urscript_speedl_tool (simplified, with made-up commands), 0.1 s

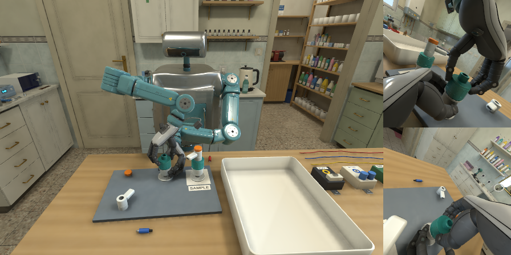R -103 423 600, 1 100 0, -86 1 -51, 40, tips 14 19 124, 24 73 125, 6 74 125. L -101 475 603, -51 37 -78, -84 0 55, 33, tips 14 -22 124, 21 -70 125, 4 -70 125. Camera 518, 0 44 90, 100 0 0

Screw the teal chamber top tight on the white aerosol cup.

right: speedl(in_tool([0.000, 0.000, 0.000, 0.00, 0.00, 0.00]), a=5)
right: rq_move(188)
right: set_thumb([0.018, 0.006, -0.002])
right: set_index([0.000, 0.000, 0.000])
right: set_middle([-0.008, 0.009, 0.008])
left: speedl(in_tool([0.000, 0.000, 0.000, 0.00, 0.00, 0.00]), a=5)
left: rq_move(206)
left: set_thumb([0.000, 0.000, 0.000])
left: set_index([0.000, 0.000, 0.000])
left: set_middle([0.000, 0.000, 0.000])
